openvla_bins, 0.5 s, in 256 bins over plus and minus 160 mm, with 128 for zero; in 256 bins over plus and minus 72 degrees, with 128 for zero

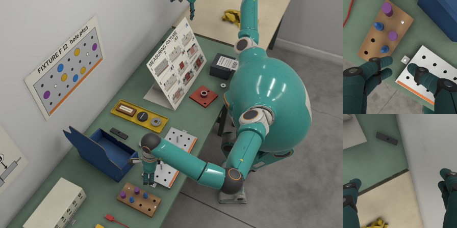R 62 -590 1738, -29 34 90, -68 -73 5, 126, tips 0 -75 146, 12 74 147, -12 74 147. L -96 252 1262, -11 65 76, -7 -76 64, 24, tips 0 21 145, 12 -20 146, -12 -20 147. Base. Camera 1272, -1 -61 -79

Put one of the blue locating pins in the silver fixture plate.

128 128 128 128 128 128 255 128 128 128 128 128 128 128 128 128 118 182 148 132 134 118 49 128 128 128 128 128 128 128 128 128 128 128 128
